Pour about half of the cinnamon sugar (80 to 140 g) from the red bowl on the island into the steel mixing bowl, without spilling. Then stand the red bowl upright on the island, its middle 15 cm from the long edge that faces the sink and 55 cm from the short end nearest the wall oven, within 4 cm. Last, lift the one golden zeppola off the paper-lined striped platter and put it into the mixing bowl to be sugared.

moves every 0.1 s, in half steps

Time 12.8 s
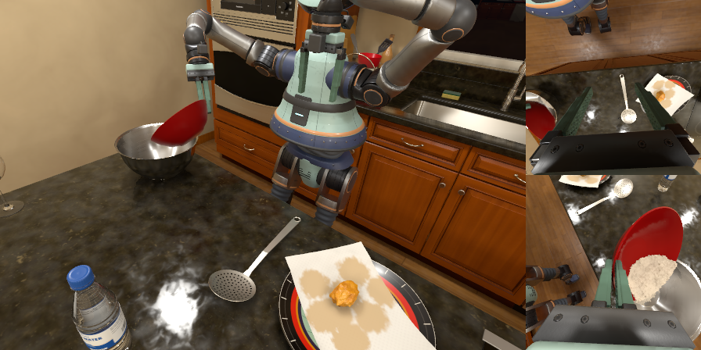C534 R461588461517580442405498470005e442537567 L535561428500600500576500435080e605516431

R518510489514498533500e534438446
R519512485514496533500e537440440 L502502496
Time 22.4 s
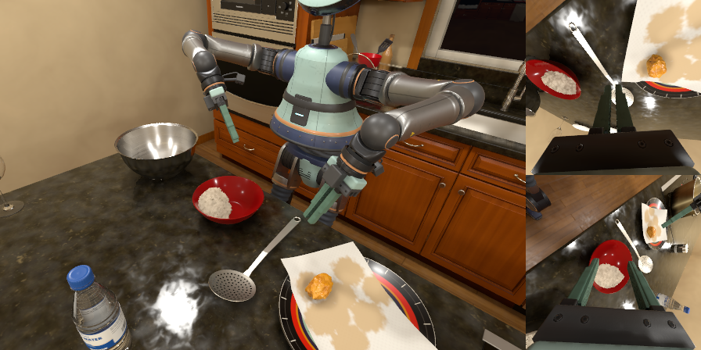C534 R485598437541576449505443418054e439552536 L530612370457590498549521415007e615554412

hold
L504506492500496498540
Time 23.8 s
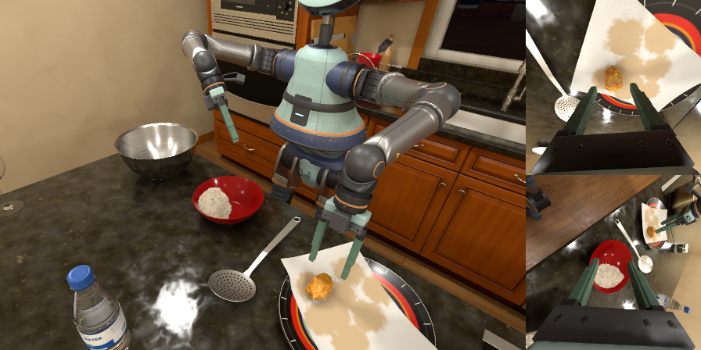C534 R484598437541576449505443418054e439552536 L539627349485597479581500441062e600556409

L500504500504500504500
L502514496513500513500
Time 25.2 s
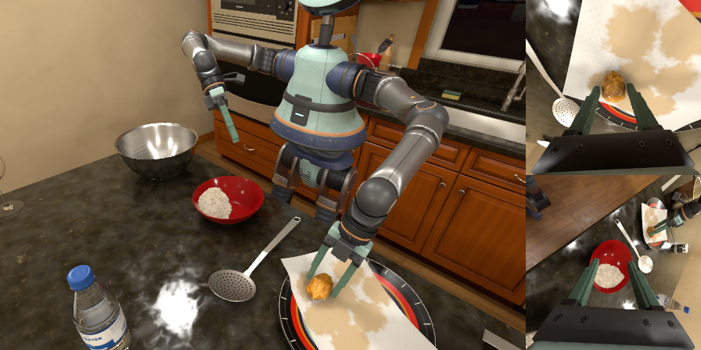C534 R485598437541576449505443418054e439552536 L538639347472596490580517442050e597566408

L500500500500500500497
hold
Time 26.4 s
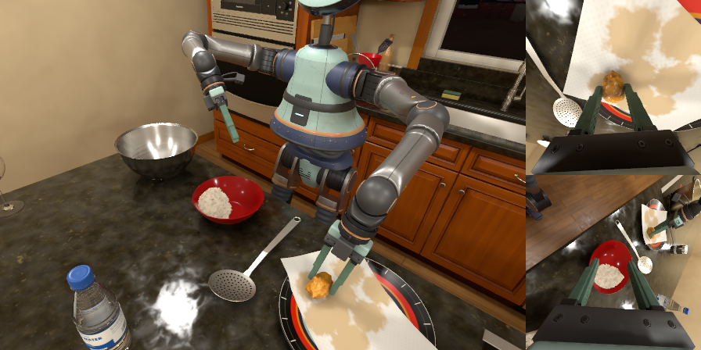C534 R485597437542576450506442418054e439553536 L538638347472596490580517442041e598565408

R486484505493470488500 L485428527
R484480507493462488500 L481422533500502502500
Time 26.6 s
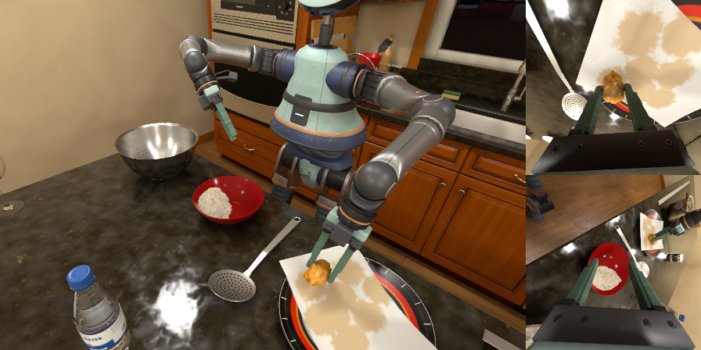C534 R483595438551572453513440421057e438557536 L536629350472595490580517442041e600561408

R486482505493462488500 L476426541500510506500
R490484504493466488500 L466434554503516512500e526472509
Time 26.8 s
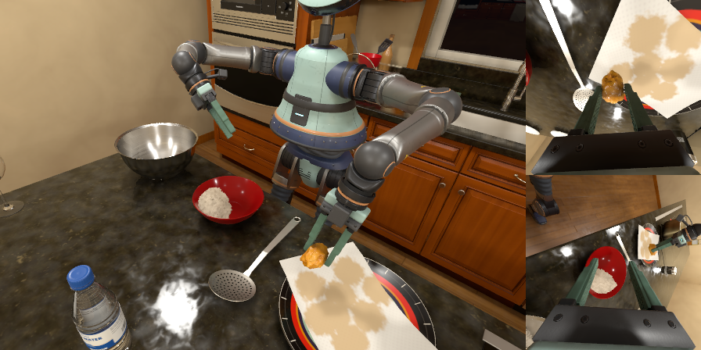C534 R481593439561568460521437425057e439560534 L533621354470595491578519440041e603558409

R494490504494476492500 L455444568503526522500e534484508
R494494502496486496500 L450460580503534528500e534500504
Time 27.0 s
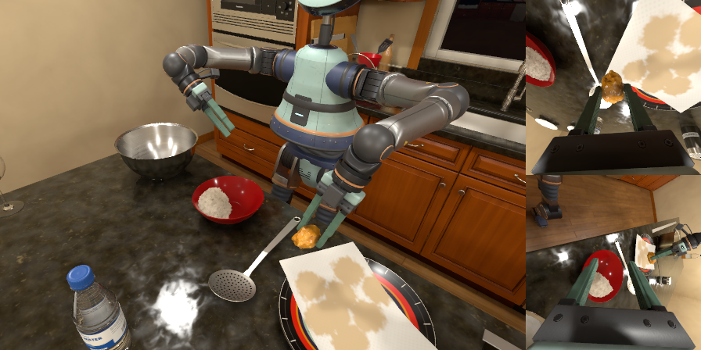C534 R480592439567565465526434429057e439562532 L528615362462592495570525433041e607555410

R498496500498492498500 L448474584505538530500e532512505
L446480585505540532500e526522503
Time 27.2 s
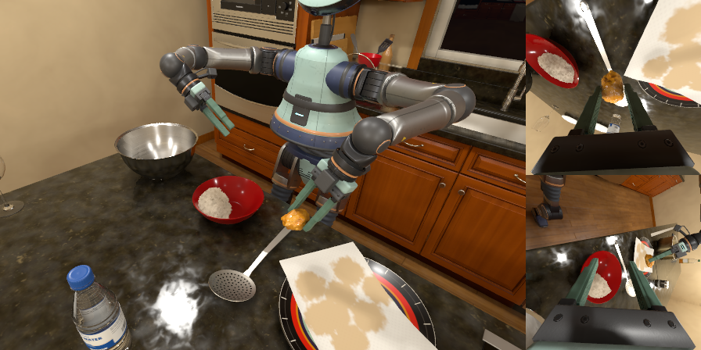C534 R480591439569564466528433431057e440563530 L523612371452588502557533425041e610556410

L448486584506540534500e516524499
L450486584504540534500
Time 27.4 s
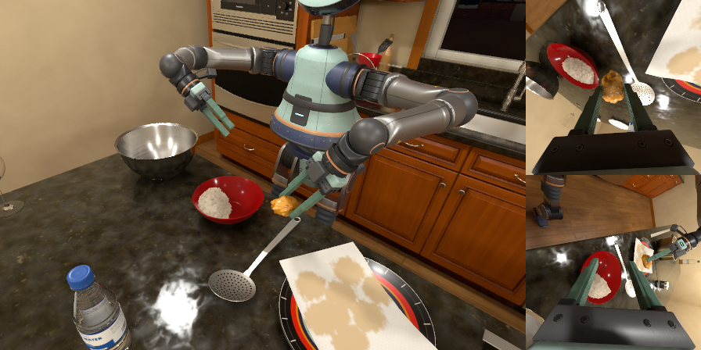C534 R480592439569564466528433431057e440563530 L517610380443581512540541418041e612559410

L450484584504540534500
L452484582505538532500
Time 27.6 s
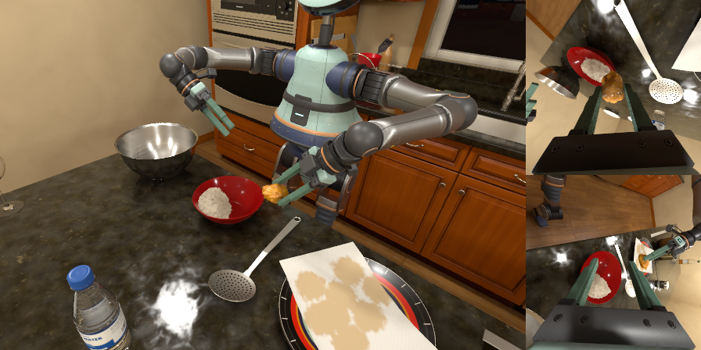C534 R480592439569564466528433431057e440563530 L511609390436573522522546414041e613562410

L452484584505540532500
L452484586503540532500e478524493
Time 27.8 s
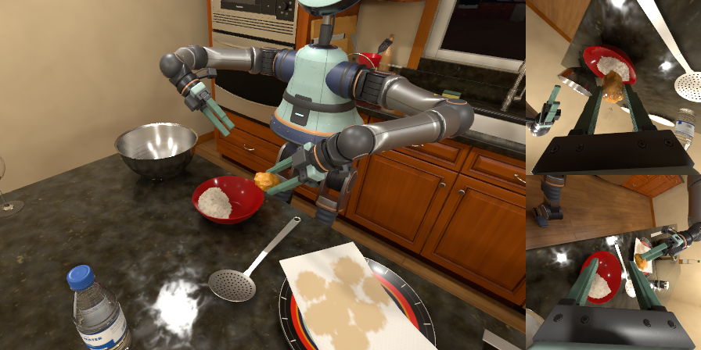C534 R480592439569564466528434431057e440563530 L508607397432567531508549413041e612565409

L454484586503540532500e474524493
Re500498500 L454482584504540534500e468538493
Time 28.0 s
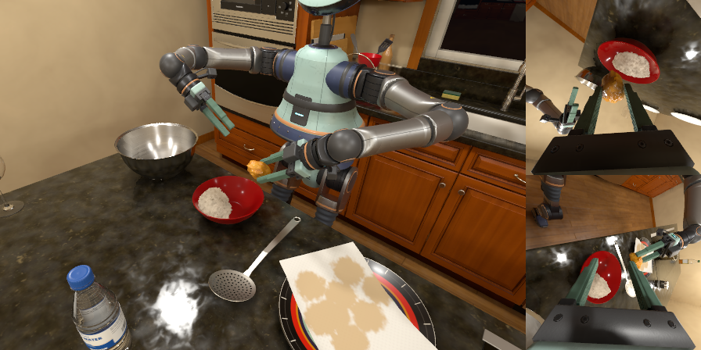C534 R480591439569564466528434431057e440563530 L501605409430556545484550415041e609568409

L458486582505538532500e462558496
L458486582505538532500e450568498
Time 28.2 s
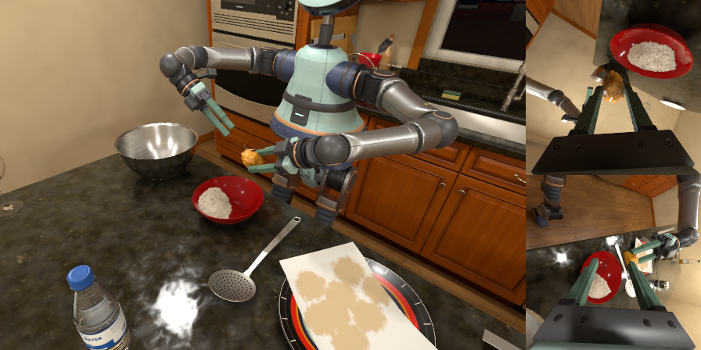C534 R480592439569564466528434431057e440563530 L496604418432546557466548419041e604574408

L460484580503538532500e444564503
L463486576503536530500e440558507
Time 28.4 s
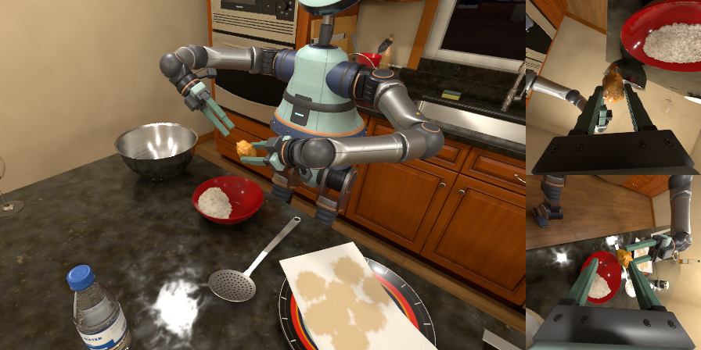C534 R480592439569564466528434431057e440563531 L492602427436537567449545426041e598581408

L471490559503528524500e450544508
L482492537503518516500e464522506
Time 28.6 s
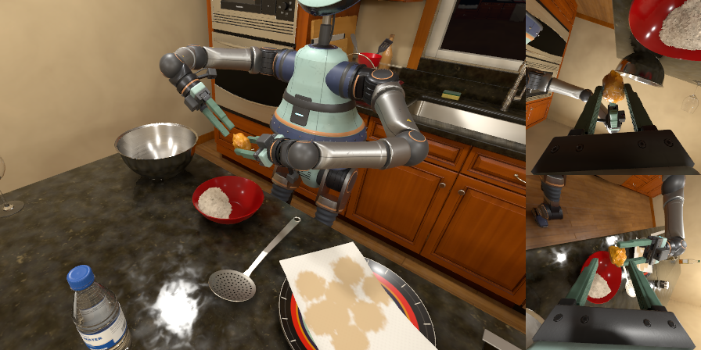C534 R480592439569564466528434431057e440563530 L488601434441531575437540433041e592586409

L491496518e482510503
L498500506
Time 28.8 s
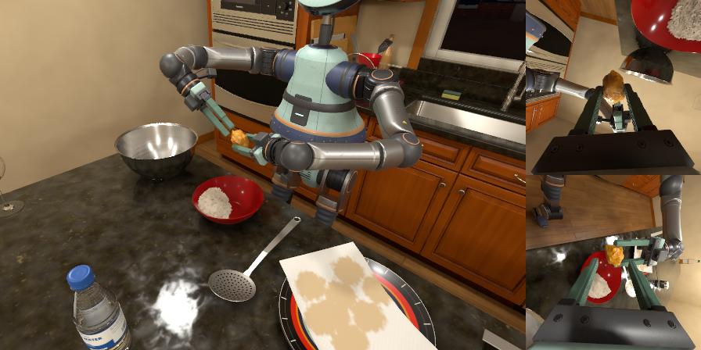C534 R480592439569564466528434431057e440563530 L487600436443528577433538436041e590587410

hold
hold
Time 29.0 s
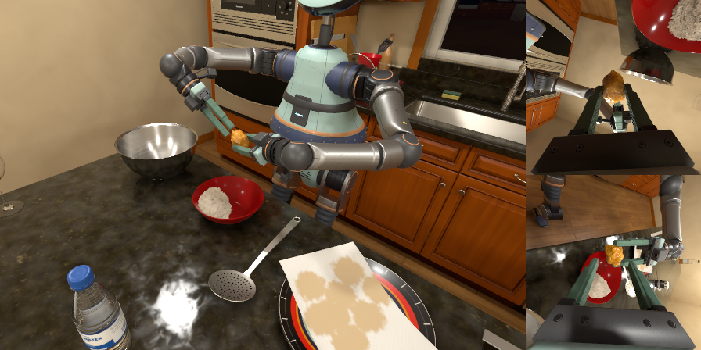C534 R480592439569564466528434431057e440563531 L487600437443528577433539436041e590587410

R516514493 L500500500
R533528486500500500497
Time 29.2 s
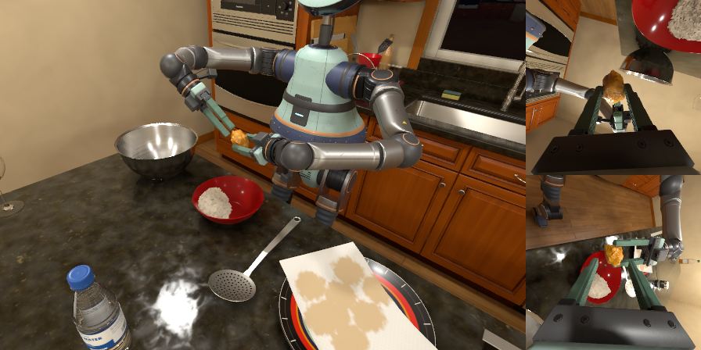C534 R481593439569564466528433431057e440563530 L487600437443528577433539436041e590587410

R541538482
R541538480
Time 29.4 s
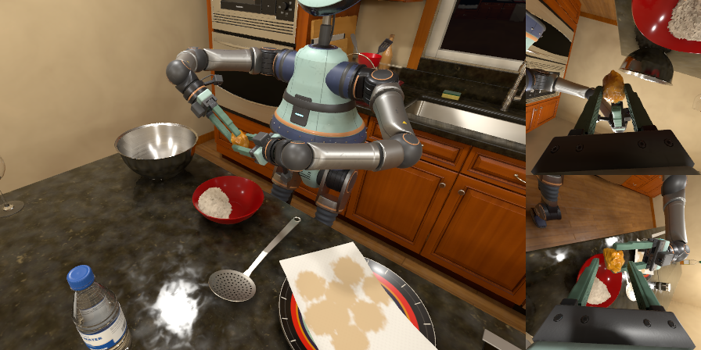C534 R484595437569564466528434431054e440565528 L487600437443528577433539436041e590587410

R535534482
R529526487
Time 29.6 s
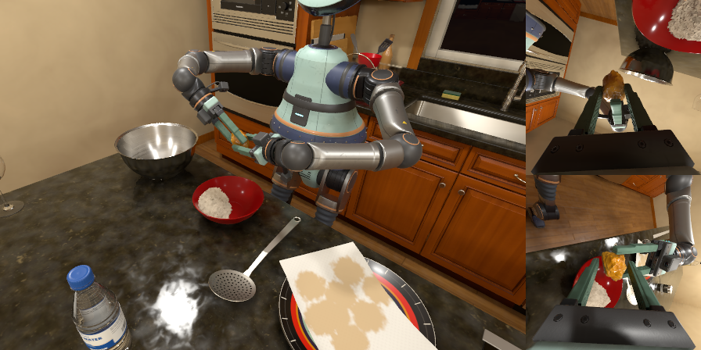C534 R490600435569564466528434431054e441567526 L487600437443528577433539436041e590587410

R516516493
R506506498
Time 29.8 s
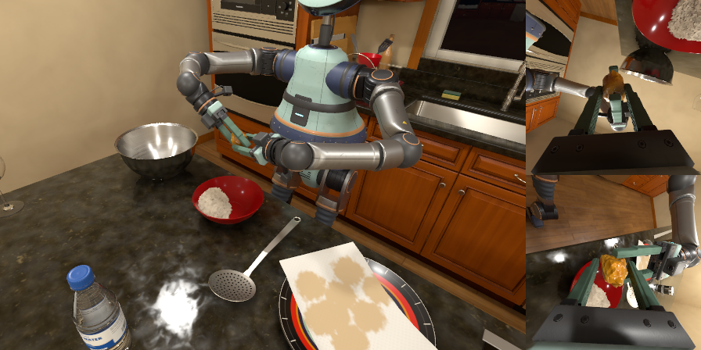C534 R492602434569564466528434431054e442568525 L487600437443528577433539436041e590587410

hold
R500500500500500500497
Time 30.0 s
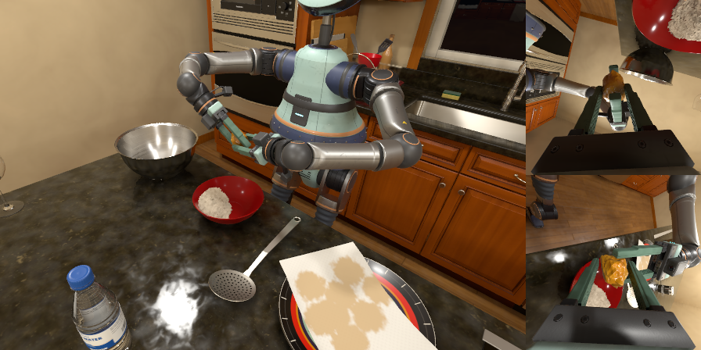C534 R492603434569564466528434431054e442568525 L487600437443528577433539436041e590587410

R500500500500500500496
hold
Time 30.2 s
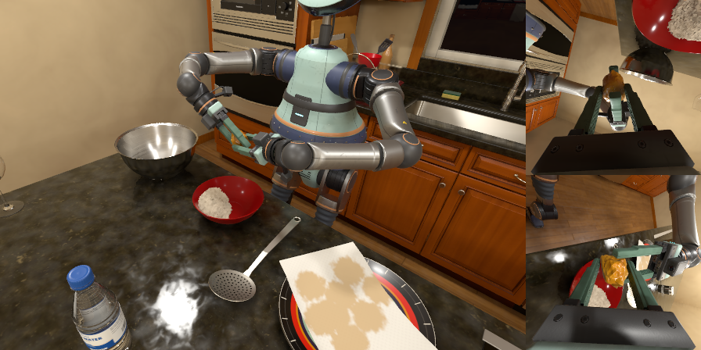C534 R492603434569564466528434431050e442568525 L487600437443528577433539436041e590587410

R500498500500500500497
hold
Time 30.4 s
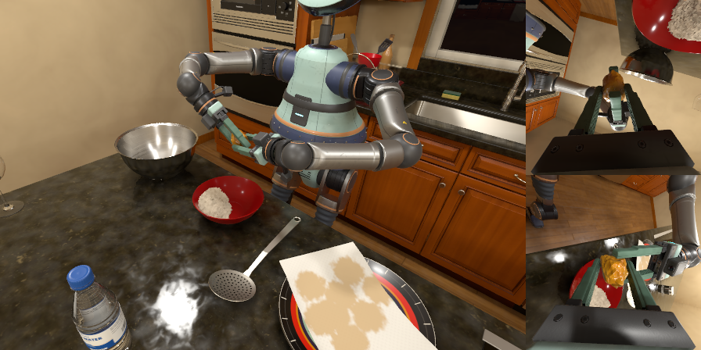C534 R492602434569564466528434431047e442568525 L487600437443528577433539436041e590587410

R500500500500500500497
hold
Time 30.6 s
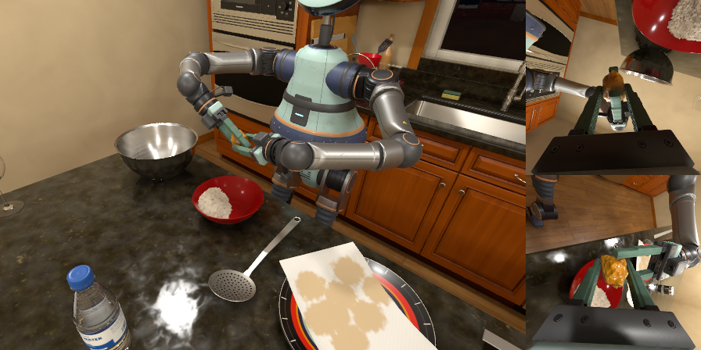C534 R492603434569564466528434431044e442568525 L487600437443528577433539436041e590587410

R500500500500500500497
hold
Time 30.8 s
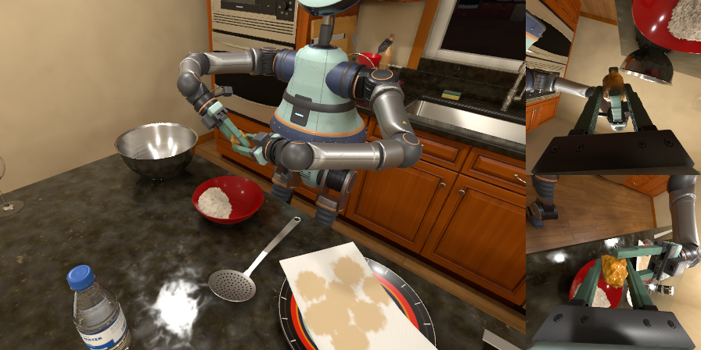C534 R492603434569564466528434431041e442568525 L487600437443528577433539436041e590587410

R500500500500500500497
hold
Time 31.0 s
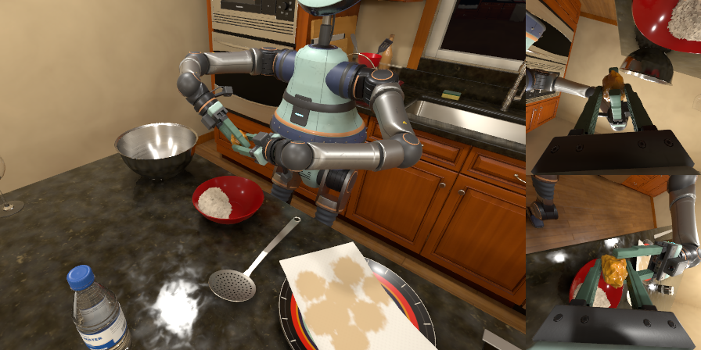C534 R492603434569564466528434431040e442568525 L487600437443528577433539436041e590587410

hold
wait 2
L500500500500500500518
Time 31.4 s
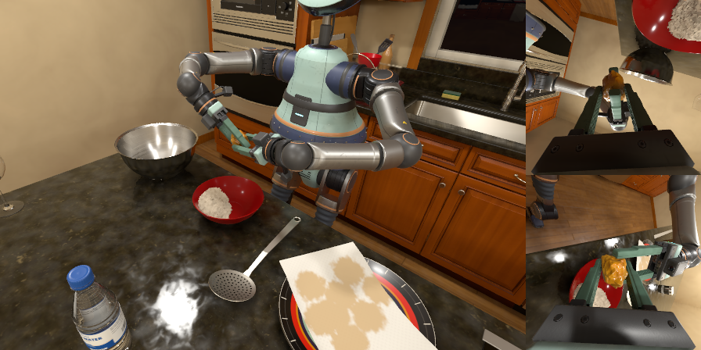C534 R492603434569564466528434431040e442568525 L487600437443528577433539436042e590587410

hold
hold
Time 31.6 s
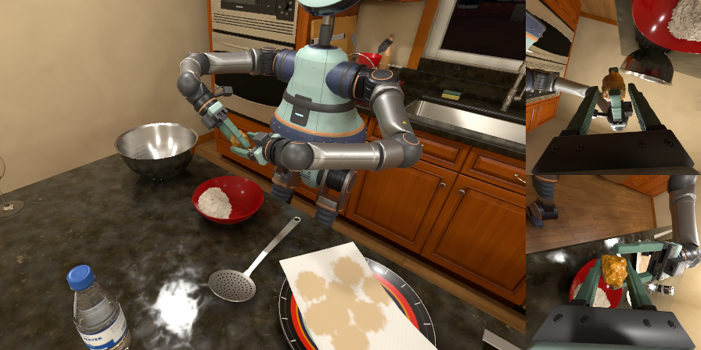C534 R492603434569564466528434431040e442568525 L487600437443528577433539436058e590587410

hold
hold
hold
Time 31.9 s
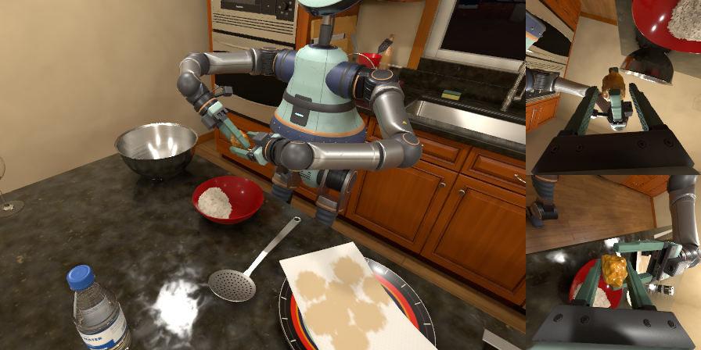C534 R492603434569564466528434431040e442568525 L487600437443528577433539436059e590587410

R478482509 L517492479e506508502
R455464520500500502500 L534484456e516506501
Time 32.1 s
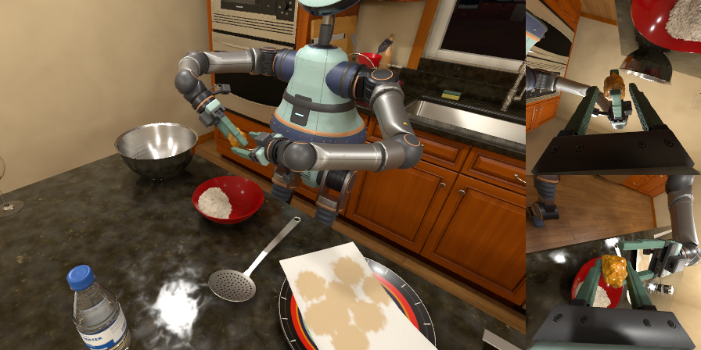C534 R488600435569565466528434431040e441567526 L490599433443528577434539436059e591588410

R433460531502500508500 L545478440e520494497
R418470540505500516500 L547476438e520484495
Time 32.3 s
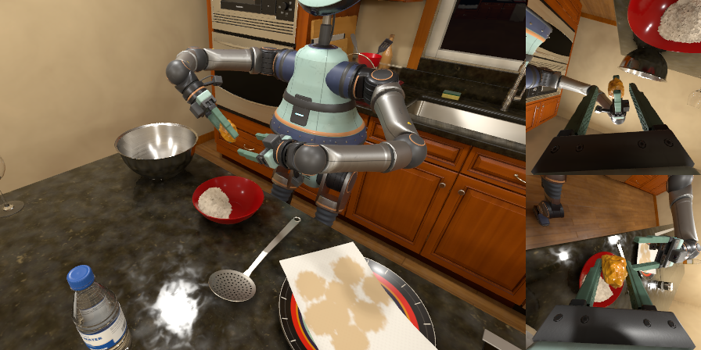C534 R483597438567566467530435430040e440564529 L493597428443528577434539436059e593587410

R398486547505502528500 L542478446
R384500551508502538500e492458540 L532484458
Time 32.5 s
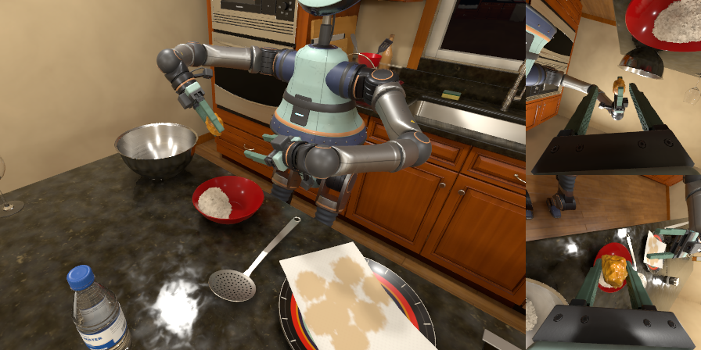C534 R469595444557576468537441428039e439561533 L499594421442528577434539436059e595586409

R382508555510502542500 L515492479
R376508556510502544500
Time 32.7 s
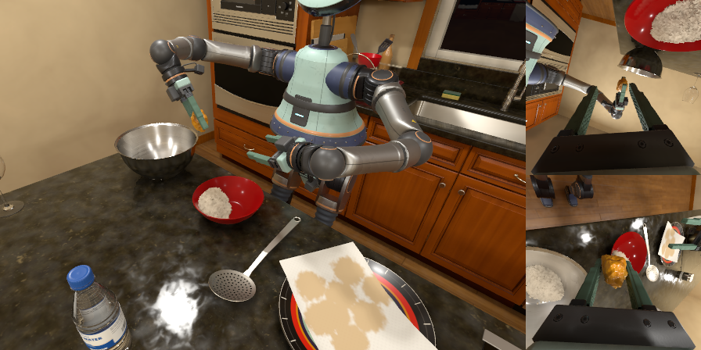C534 R456596451544585471546451426039e438556538 L500594419443528577434539436059e596585409

R378508556508500542500
R376508556508500542500
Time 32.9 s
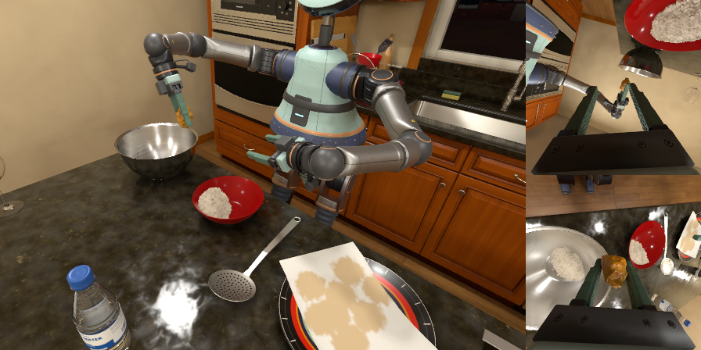C534 R446597455533590472551458425039e438554542 L500594419443528577434539436059e596585409

R382516553510502542500e497482530 L500500500
R386526551510502542500e497486530
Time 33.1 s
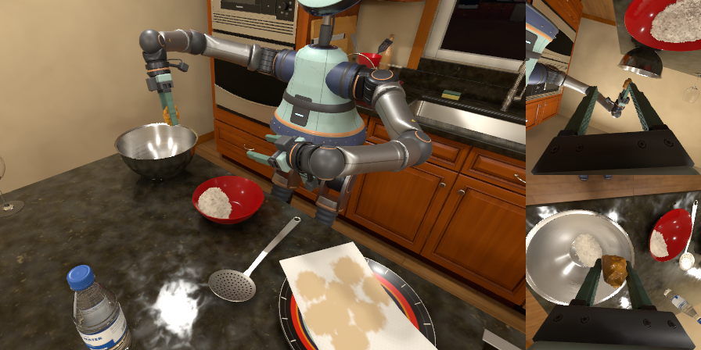C534 R430599463515596477557472423039e437553545 L500594419443528577434539436059e596585409

R416550538507500532500
R445574523505500520500 L500502500
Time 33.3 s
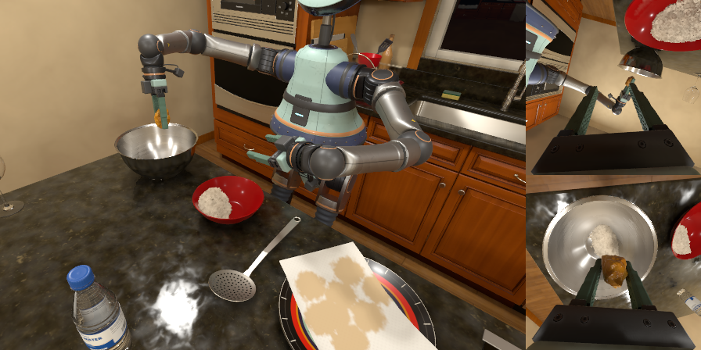C534 R422605467505598479559480422039e437553548 L500594419443528577434539436059e596585409

R474588507
R494590498500500504500
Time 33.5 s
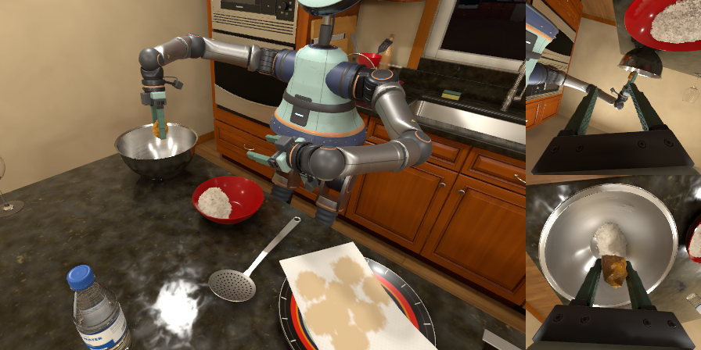C534 R419613467503598480560482422039e436557549 L500594419443528577434539436059e596585409

R502588496
R502580496
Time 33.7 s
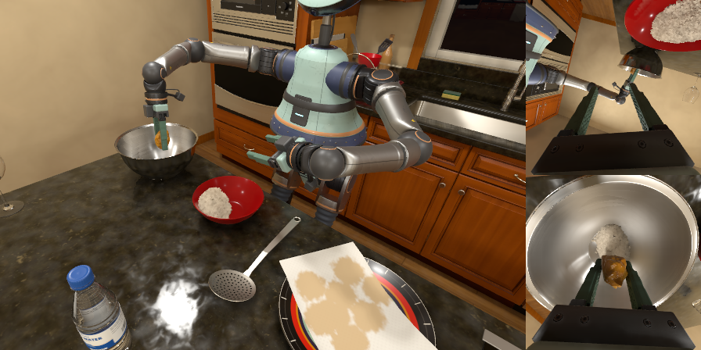C534 R419625467502598480560483422039e435560549 L500594419443528577434539436059e596585409

R502564498
R502546498
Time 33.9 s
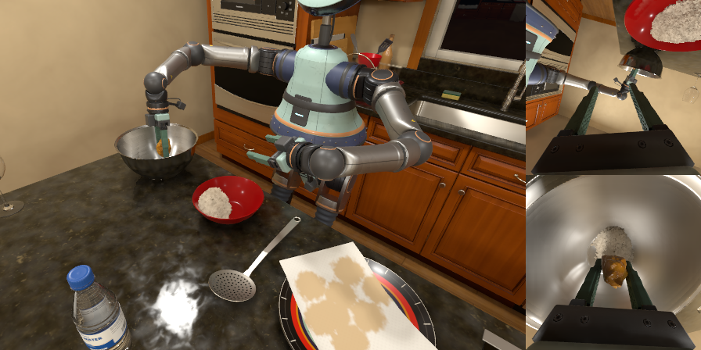C534 R420631467502598480560482422039e435564548 L500594419443528577434539436059e596585409

R500536498e500510494
R500532498e500508492
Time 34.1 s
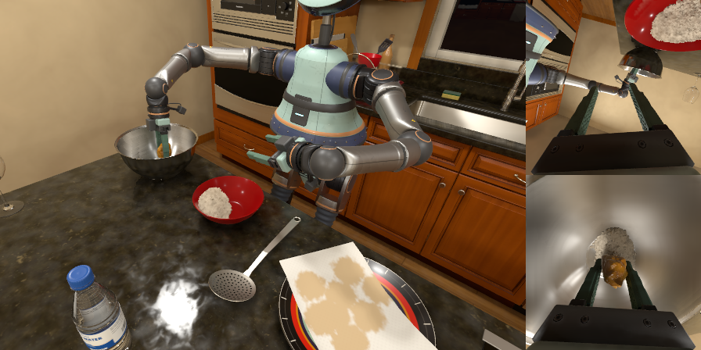C534 R420635466502598480560483422039e435565548 L500594419443528577434539436059e596585409

R500520498e500508496
R500508500e500504500
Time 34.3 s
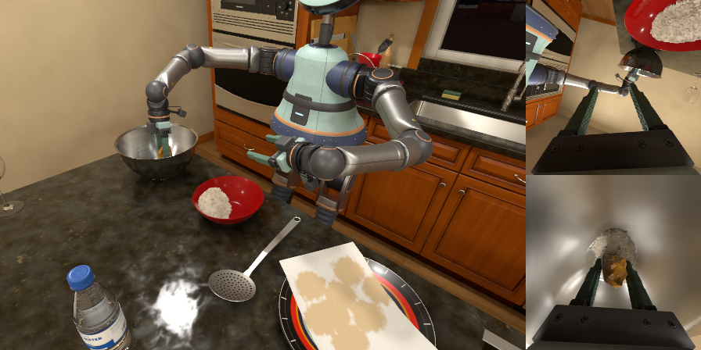C534 R420637466502598480560482422039e435566547 L500594419443528577434539436059e596585409

R500500500e500500500
Re500500500
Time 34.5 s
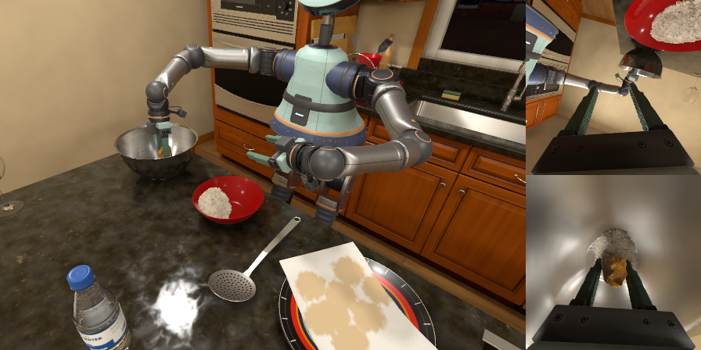C534 R420637466502598480560482422039e435566547 L500594419443528577434539436059e596585409

hold
hold
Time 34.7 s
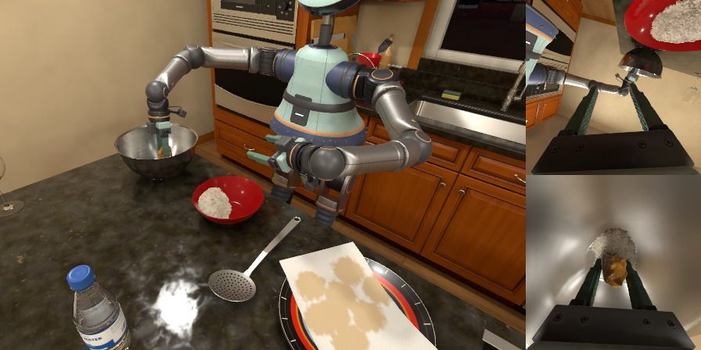C534 R420637466502598480560482422039e435566547 L500594419443528577434539436059e596585409

R500500500500500500518
hold
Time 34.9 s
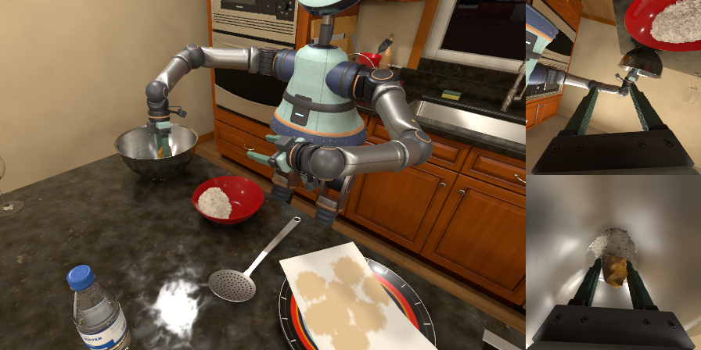C534 R420637466502598480560482422047e435566547 L500594419443528577434539436059e596585409

hold
hold
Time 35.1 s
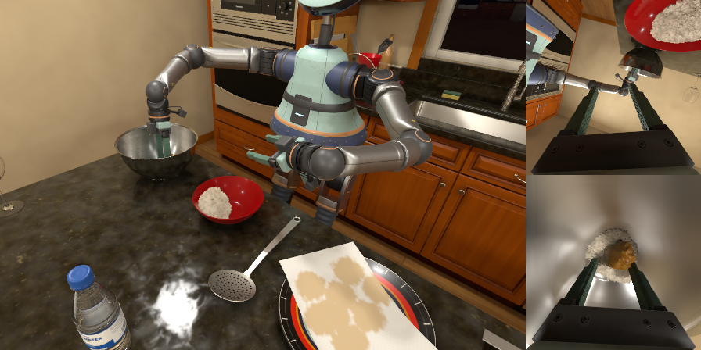C534 R420637466502598480560482422057e435566547 L500594419443528577434539436059e596585409

R500494500
R500470502
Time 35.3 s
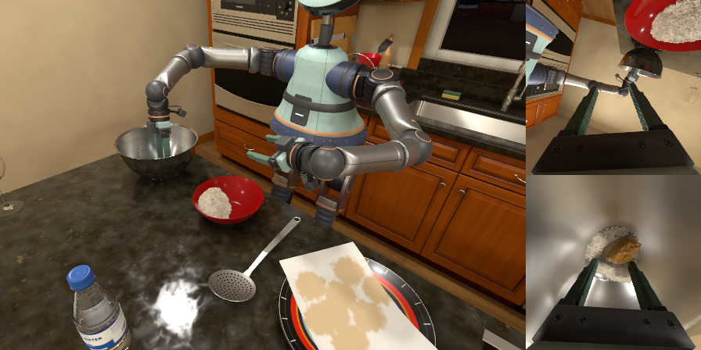C534 R420636466502598480560483422057e435566547 L500594419443528577434539436059e596585409

R500442502
R500422504
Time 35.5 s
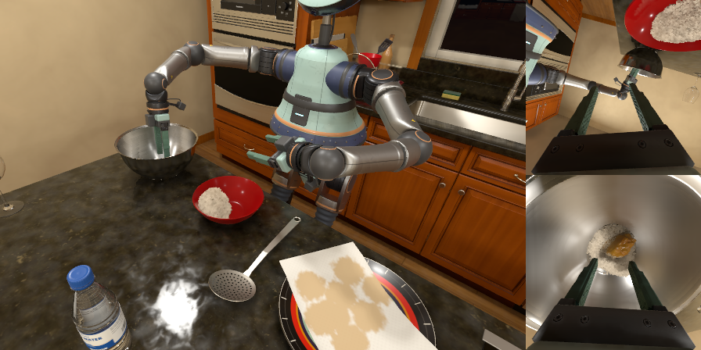C534 R420628467502598479560482422057e435563548 L500594419443528577434539436059e596585409

R500412504
R498404504e506456508
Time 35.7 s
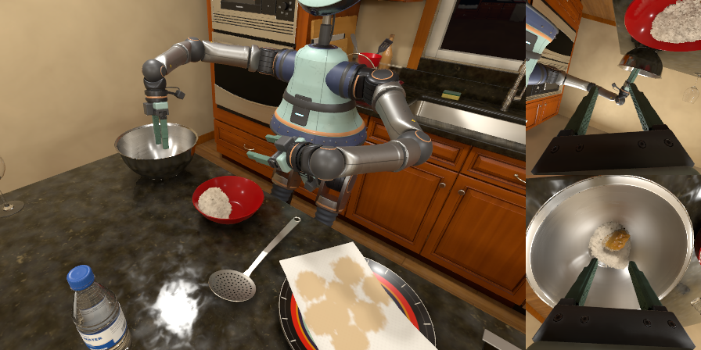C534 R420618467502598479560482422057e435560549 L500594419443528577434539436059e596585409

R498404504
R500404504
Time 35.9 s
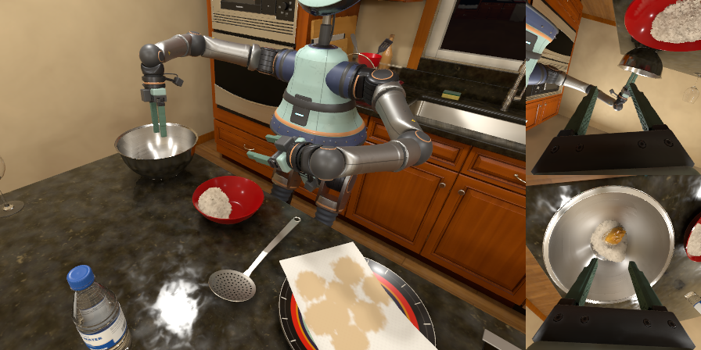C534 R420607468502598479560482422057e436555549 L500594419443528577434539436059e596585409

R498402504
R498400506
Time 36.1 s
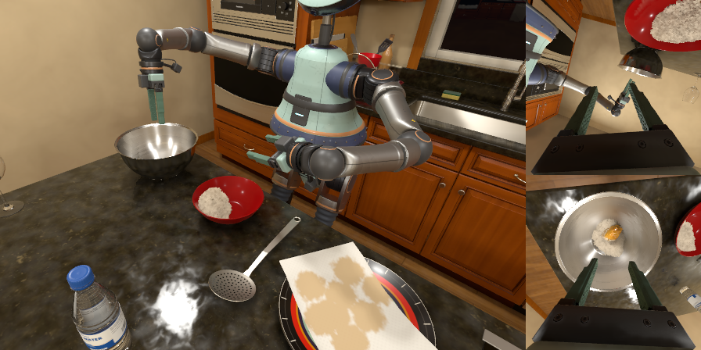C534 R419597468502598479560482422057e437551549 L500594419443528577434539436059e596585409

R498404508
R500426506
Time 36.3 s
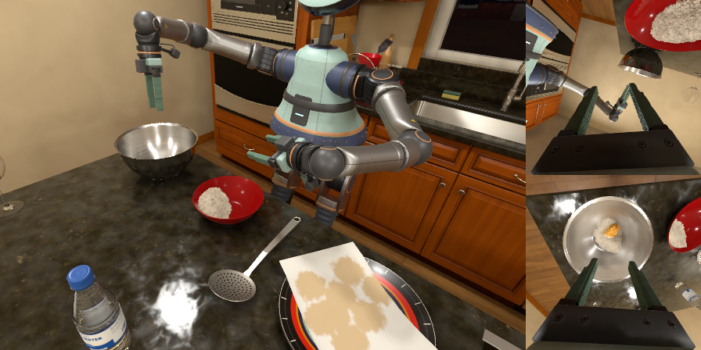C534 R419587469502598479560482422057e438547548 L500594419443528577434539436059e596585409

R500450504
R498476502
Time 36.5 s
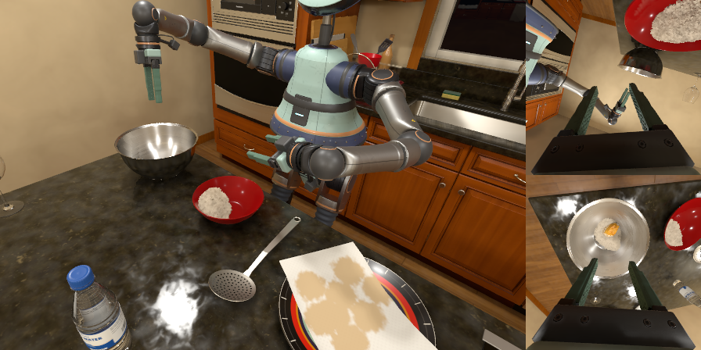C534 R419582470502598479560482422057e439545547 L500594419443528577434539436059e596585409

hold
hold
